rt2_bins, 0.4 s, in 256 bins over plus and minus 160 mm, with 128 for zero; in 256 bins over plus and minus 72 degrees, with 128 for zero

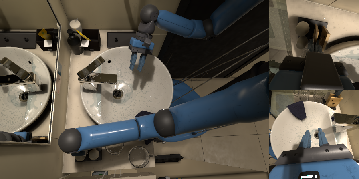R 438 91 201, -2 72 -69, 90 31 31, 28. L 554 461 97, -1 1 -100, 33 -94 -2, 8. Camera 402 435 909, 2 -32 -95, -96 -28 8

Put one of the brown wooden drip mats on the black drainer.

0 128 128 128 128 128 128 178 127 127 145 129 127 128 255
